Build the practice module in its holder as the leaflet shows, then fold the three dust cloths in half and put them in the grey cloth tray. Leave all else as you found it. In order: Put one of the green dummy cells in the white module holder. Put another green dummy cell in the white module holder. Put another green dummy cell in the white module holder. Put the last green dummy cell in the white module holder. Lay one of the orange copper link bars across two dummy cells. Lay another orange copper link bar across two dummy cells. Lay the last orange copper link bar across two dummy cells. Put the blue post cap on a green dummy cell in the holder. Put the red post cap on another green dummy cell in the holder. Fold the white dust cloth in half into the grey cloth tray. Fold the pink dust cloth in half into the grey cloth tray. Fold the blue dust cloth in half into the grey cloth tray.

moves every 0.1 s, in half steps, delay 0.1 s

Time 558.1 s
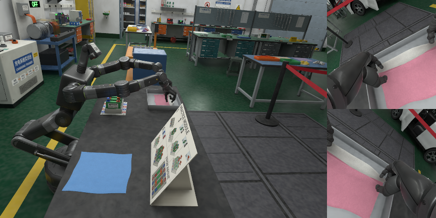C526 R523660623491599508599508511014t515526624i516567625m506543574r490540566l479539559e440621570 L518660672495597477401492491014t515473624i515433625m506457574r490460566l478461559e422614708

R488460497500500497500 L489460499500500497500
R485448497499500496500t500497500i499503500 L484450499500500497500t500503500i499497500
R480434497499500496500i500502500 L482434496499500496500
R478424494501500494500t500497500i500503500 L476424495499498496500t500503500i499497500
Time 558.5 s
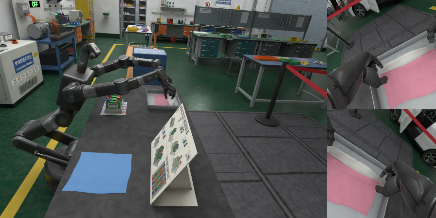C526 R522652623494599508599506511017t515524624i515570625m506543574r490540566l479539559e439617568 L517652672497597477401494491017t515476624i515431625m506457574r490460566l478461559e420611709

R467420493 L467420493501498494500i500498500
R455426487502500496500t500497500i500503500 L455426491502500496500t500503500i500497500
R439442484e486466443 L441442485e467458526
R429460479503502498500t500497500i500502500e485470431 L428456482502500499500t500503500i500497500
